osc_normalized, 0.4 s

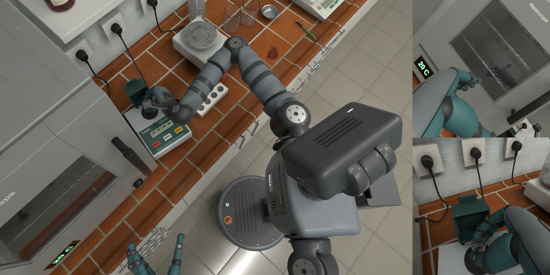R 496 -338 109, 61 -1 -79, 2 -100 3, 18, tips 15 28 124, 23 61 125, 6 62 125, -10 43 56, -22 42 51. L 425 116 282, 15 -99 -1, -99 -15 -5, 96, tips 15 12 123, 21 -106 124, 4 -106 125, -13 -107 122, -28 -104 102. Camera 312 89 958, -2 -33 -94, -100 4 1

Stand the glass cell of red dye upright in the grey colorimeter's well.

[0.002, 0.001, -0.014, 0.001, 0.000, -0.135, 0.93, 0.000, 0.000, 0.000, 0.000, 0.000, 0.000, 0.000, 0.000, 0.000, 0.000, 0.000, 0.000, 0.000, 0.000, 0.000, 0.001, 0.002, -0.001, 0.000, 0.000, 0.000, -1.00, 0.000, 0.000, 0.000, 0.000, 0.000, 0.000, 0.000, 0.000, 0.000, 0.000, 0.000, 0.000, 0.000, 0.000, 0.000]
